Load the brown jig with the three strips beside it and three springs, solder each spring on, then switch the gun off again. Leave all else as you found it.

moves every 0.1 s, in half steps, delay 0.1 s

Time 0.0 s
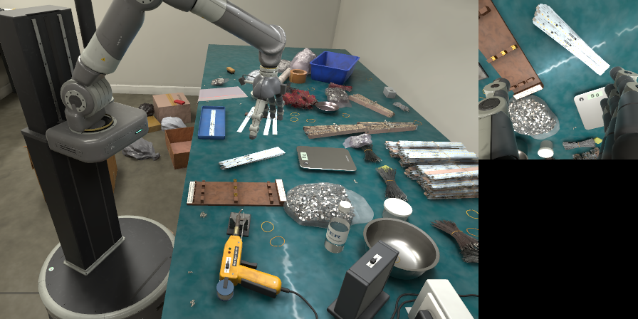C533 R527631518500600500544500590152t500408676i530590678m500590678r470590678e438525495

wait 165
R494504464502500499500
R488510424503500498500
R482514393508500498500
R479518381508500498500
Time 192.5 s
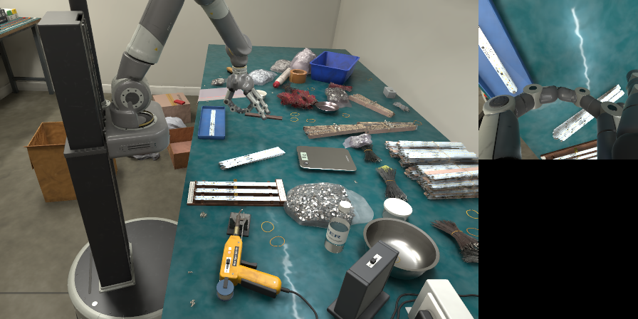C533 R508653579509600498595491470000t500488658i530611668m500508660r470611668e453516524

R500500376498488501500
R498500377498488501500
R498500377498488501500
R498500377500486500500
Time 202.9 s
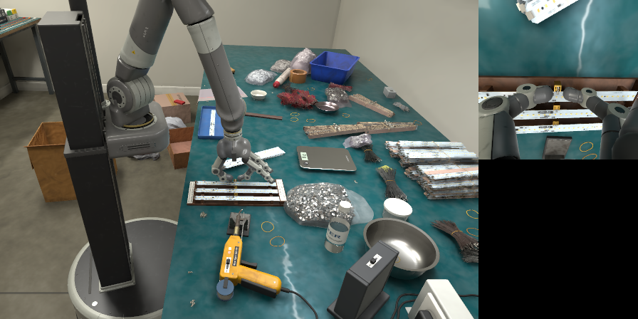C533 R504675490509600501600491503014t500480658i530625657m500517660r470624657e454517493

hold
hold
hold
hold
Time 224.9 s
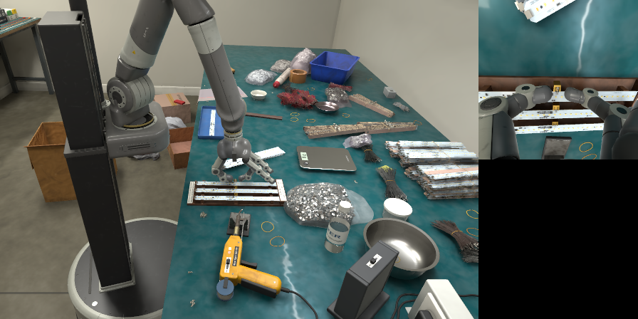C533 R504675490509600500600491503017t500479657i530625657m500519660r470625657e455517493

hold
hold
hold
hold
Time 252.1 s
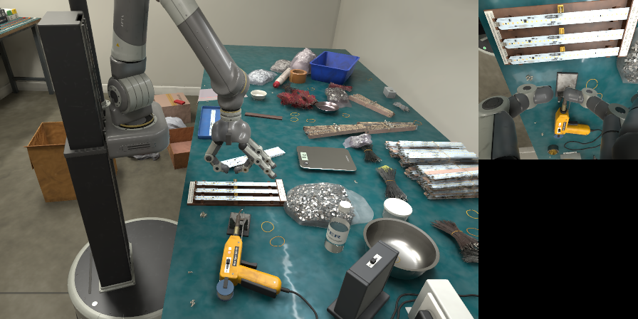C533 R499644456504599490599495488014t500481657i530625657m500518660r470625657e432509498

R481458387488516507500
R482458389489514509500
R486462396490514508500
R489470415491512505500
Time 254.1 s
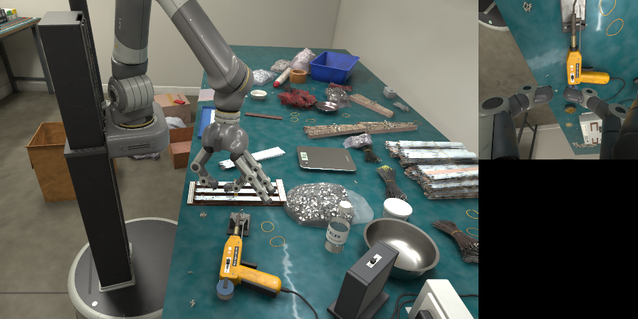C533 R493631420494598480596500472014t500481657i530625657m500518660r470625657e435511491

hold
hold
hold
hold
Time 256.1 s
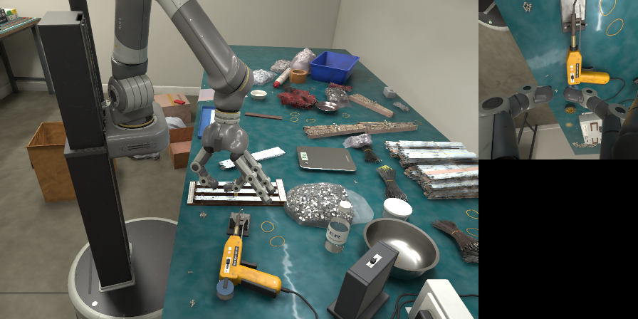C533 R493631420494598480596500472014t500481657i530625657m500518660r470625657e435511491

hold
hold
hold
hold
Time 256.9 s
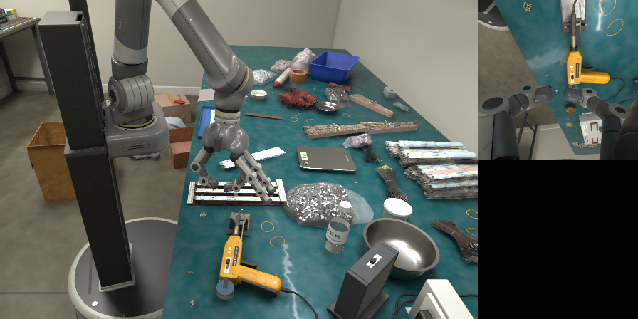C533 R493631420494598480596500472014t500481657i530625657m500518660r470625657e435511491

hold
hold
hold
hold
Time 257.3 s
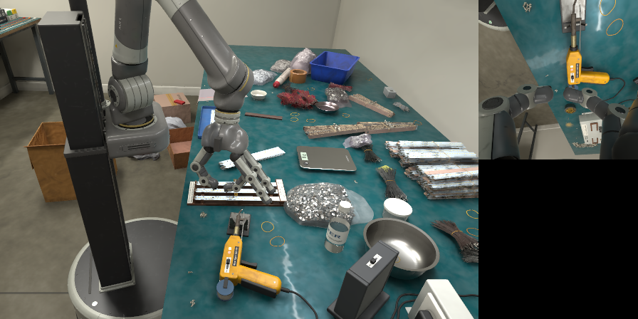C533 R493631420494598480596500472014t500481657i530625657m500518660r470625657e435511491

hold
hold
hold
hold
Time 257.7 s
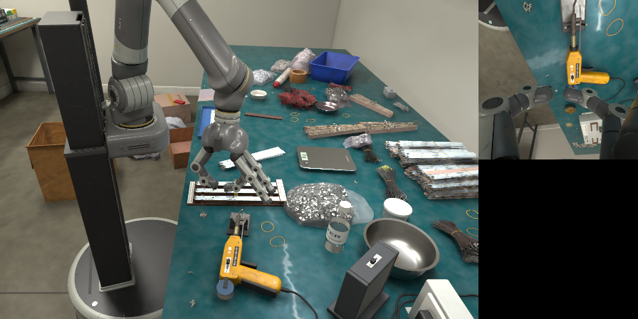C533 R493631420494598480596500472014t500481657i530625657m500518660r470625657e435511491

hold
hold
hold
hold
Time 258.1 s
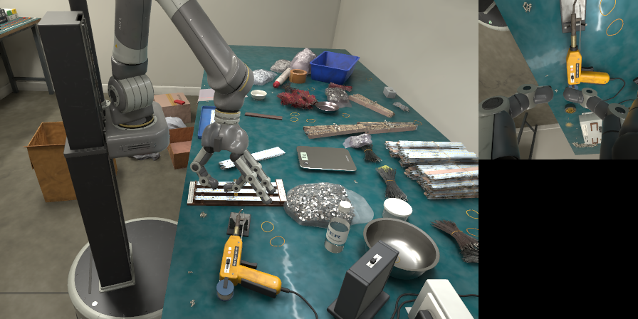C533 R493631420494598480596500472014t500481657i530625657m500518660r470625657e435511491

hold
hold
hold
hold
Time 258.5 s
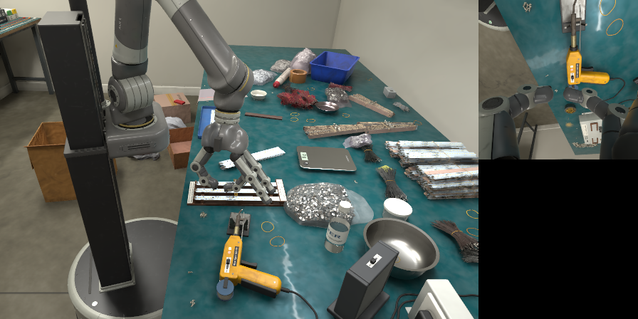C533 R493631420494598480596500472014t500481657i530625657m500518660r470625657e435511491

hold
hold
hold
hold
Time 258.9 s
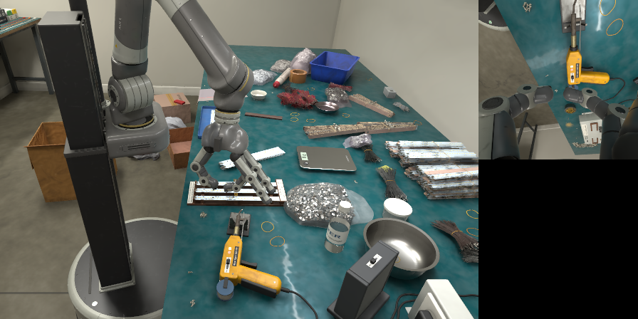C533 R493631420494598480596500472014t500481657i530625657m500518660r470625657e435511491

hold
hold
hold
hold
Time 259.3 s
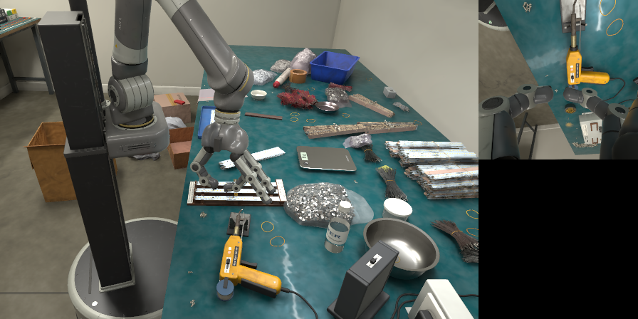C533 R493631420494598480596500472014t500481657i530625657m500518660r470625657e435511491

hold
hold
hold
hold
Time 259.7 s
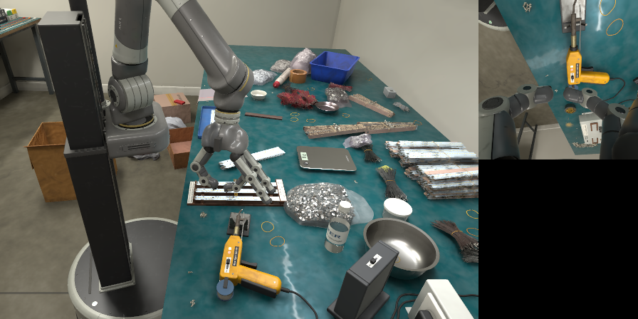C533 R493631420494598480596500472014t500481657i530625657m500518660r470625657e435511491

hold
hold
hold
hold
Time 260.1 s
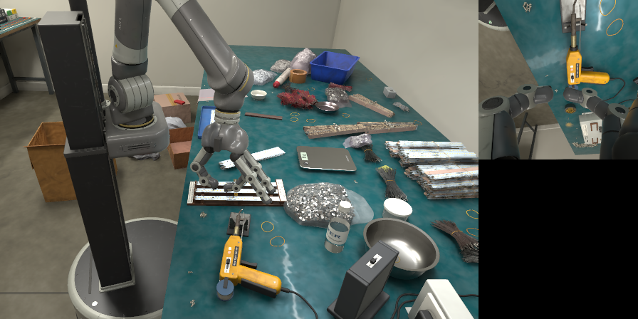C533 R493631420494598480596500472014t500481657i530625657m500518660r470625657e435511491

hold
hold
hold
hold
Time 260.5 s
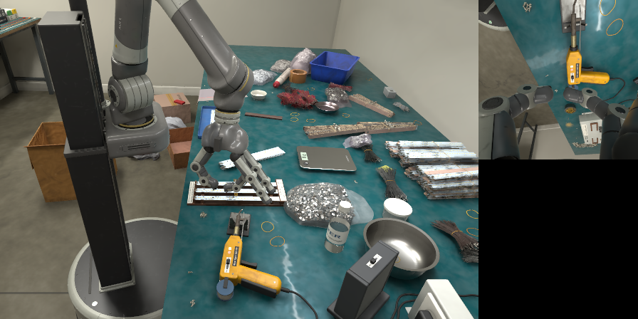C533 R493631420494598480596500472014t500481657i530625657m500518660r470625657e435511491

hold
hold
hold
hold
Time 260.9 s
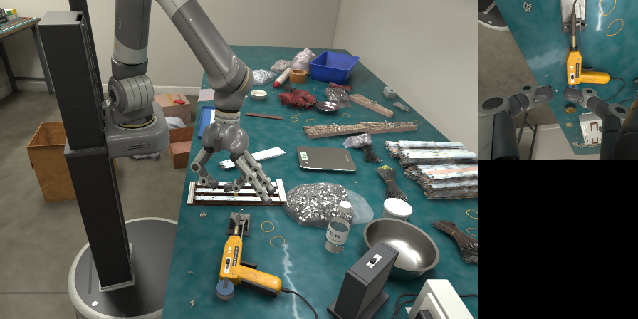C533 R493631420494598480596500472014t500481657i530625657m500518660r470625657e435511491

hold
hold
hold
hold
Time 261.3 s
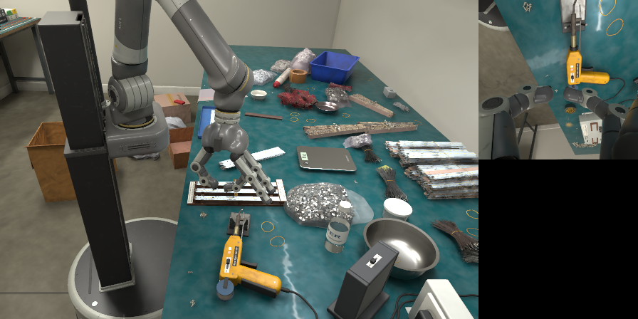C533 R493631420494598480596500472014t500481657i530625657m500518660r470625657e435511491

hold
hold
hold
hold
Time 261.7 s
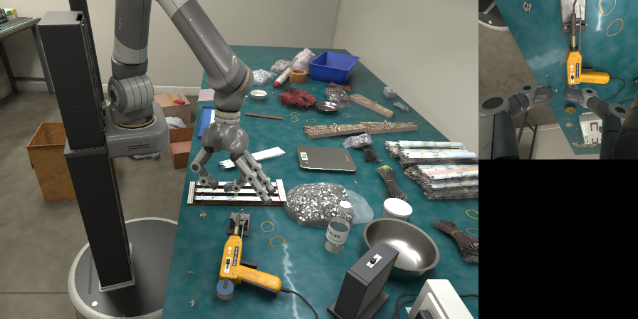C533 R493631420494598480596500472014t500481657i530625657m500518660r470625657e435511491

hold
hold
hold
hold
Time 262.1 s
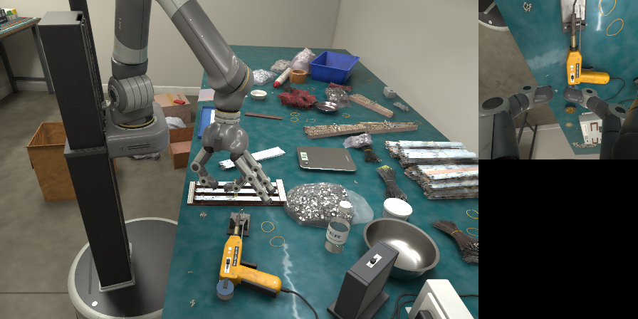C533 R493631420494598480596500472014t500481657i530625657m500518660r470625657e435511491

hold
hold
hold
hold
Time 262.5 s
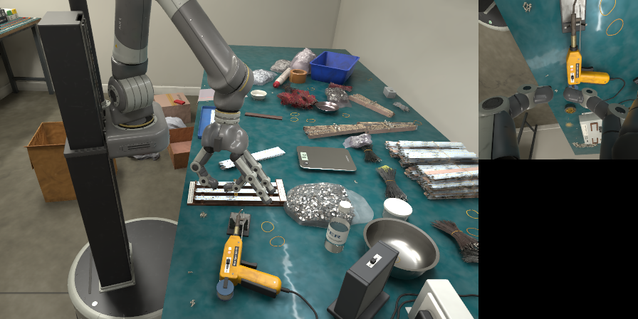C533 R493631420494598480596500472014t500481657i530625657m500518660r470625657e435511491

hold
hold
hold
hold
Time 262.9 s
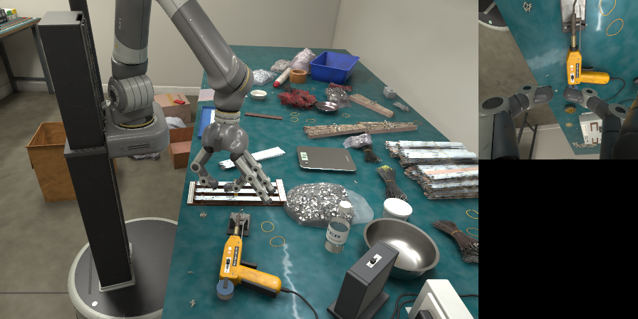C533 R493631420494598480596500472014t500481657i530625657m500518660r470625657e435511491

hold
hold
hold
hold
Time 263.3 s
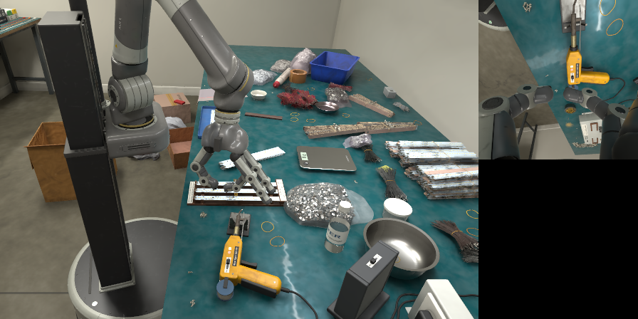C533 R493631420494598480596500472014t500481657i530625657m500518660r470625657e435511491

hold
hold
hold
hold
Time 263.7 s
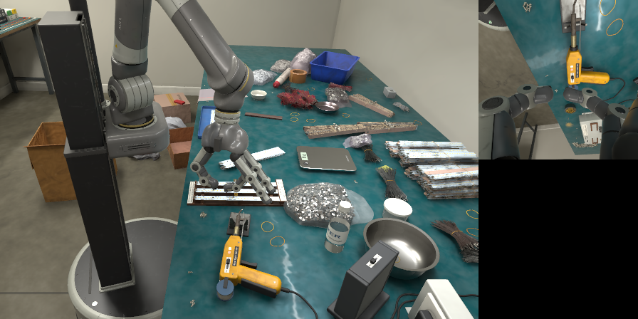C533 R493631420494598480596500472014t500481657i530625657m500518660r470625657e435511491

hold
hold
hold
hold
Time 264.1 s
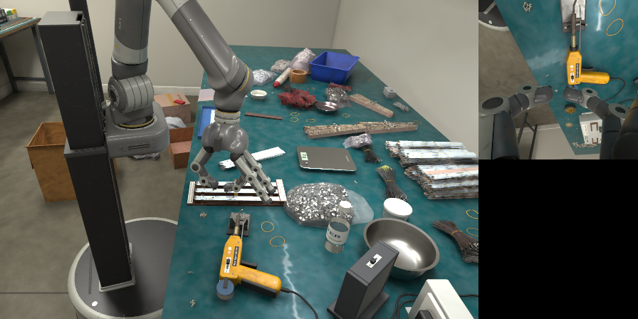C533 R493631420494598480596500472014t500481657i530625657m500518660r470625657e435511491

hold
hold
hold
hold
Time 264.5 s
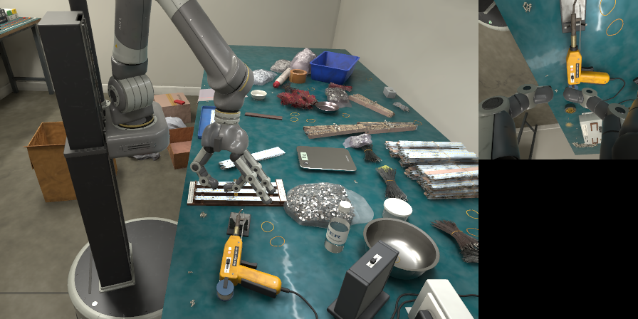C533 R493631420494598480596500472014t500481657i530625657m500518660r470625657e435511491

hold
hold
hold
hold
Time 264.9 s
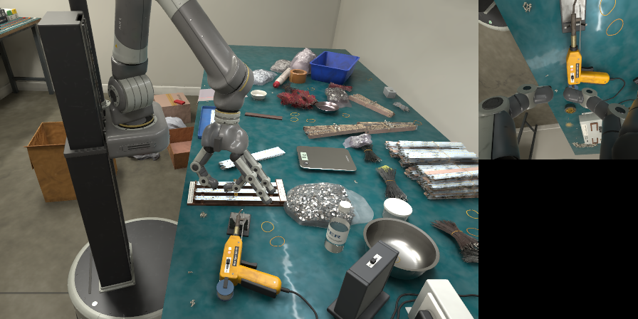C533 R493631420494598480596500472014t500481657i530625657m500518660r470625657e435511491

hold
hold
hold
hold
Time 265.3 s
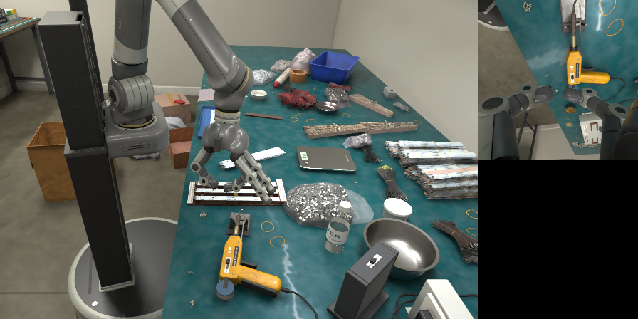C533 R493631420494598480596500472014t500481657i530625657m500518660r470625657e435511491

hold
hold
hold
hold
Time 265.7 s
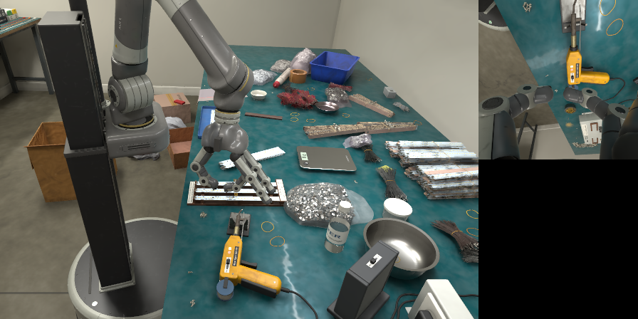C533 R493631420494598480596500472014t500481657i530625657m500518660r470625657e435511491

hold
hold
hold
hold
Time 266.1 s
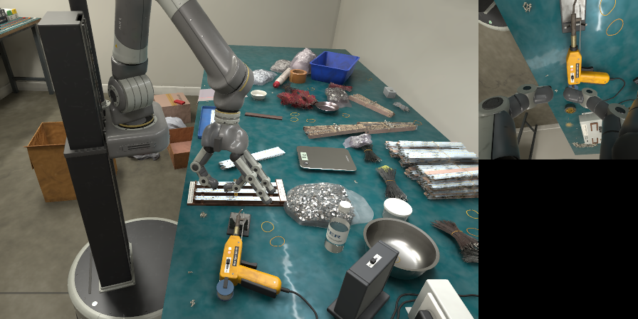C533 R493631420494598480596500472014t500481657i530625657m500518660r470625657e435511491

R489512485503518498500
R479524470506536494500e509510467
R471536457507546492500
R466540451506554490500
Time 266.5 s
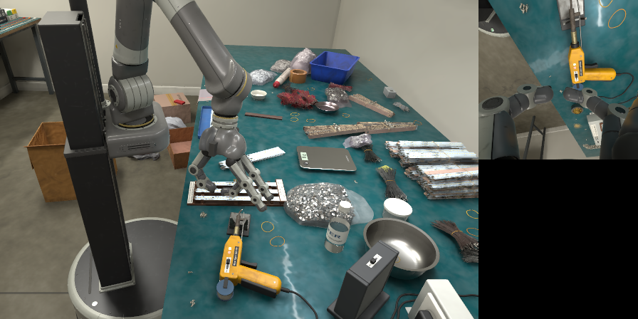C533 R490634416494598484590499456014t500481657i530625657m500518660r470625657e437513486

R466542451506558490500
R466544451505558488500
R463544450504558486500
R464544451502558487500
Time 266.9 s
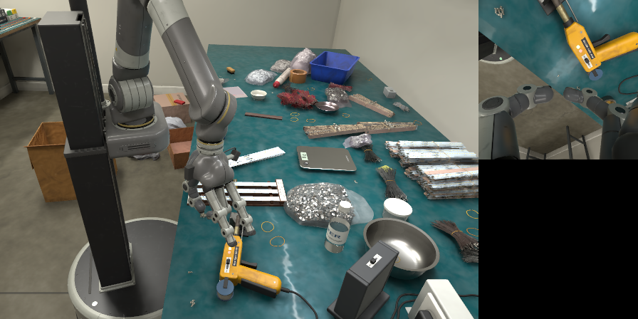C533 R482644405496599491562495421014t500481657i530625657m500518660r470625657e440517476

R465552453500554488500
R468564458498548488500
R478572473498532492500
R490576490498514497500
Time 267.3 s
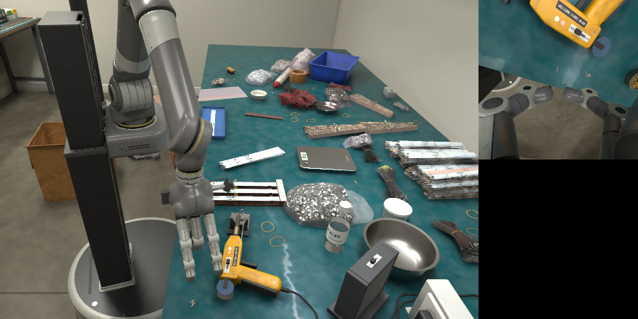C533 R475656395501600492526492404014t500481657i530625657m500518660r470625657e443523466

R499568498
R501552502499500498500
R501528502
R501510502
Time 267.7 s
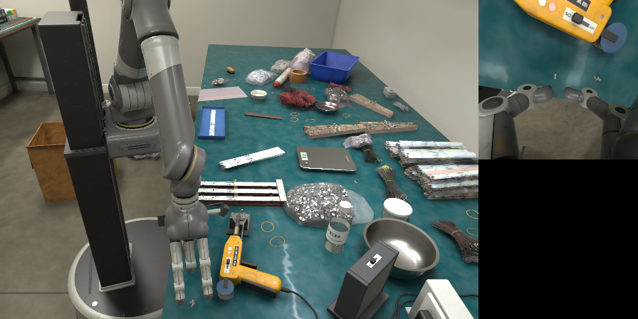C533 R474670394502600492522492403014t500481657i530625657m500518660r470625657e447528460

hold
hold
hold
hold
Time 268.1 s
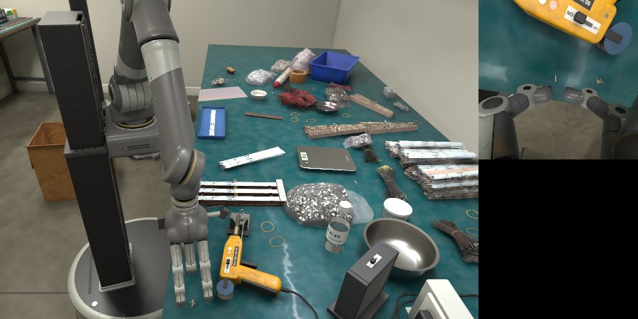C533 R474670394502600492523491403014t500481657i530625657m500518660r470625657e447528460

hold
hold
hold
hold
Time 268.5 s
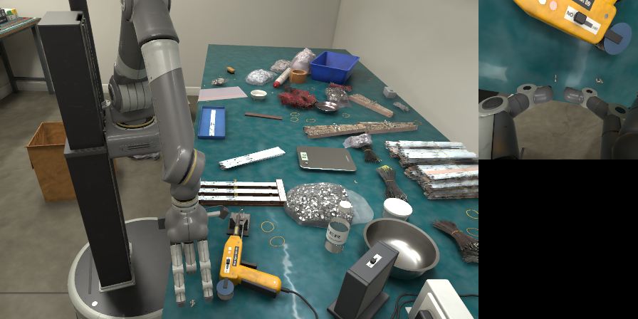C533 R475670394502600492523491403014t500481657i530625657m500518660r470625657e447527460

hold
hold
hold
hold
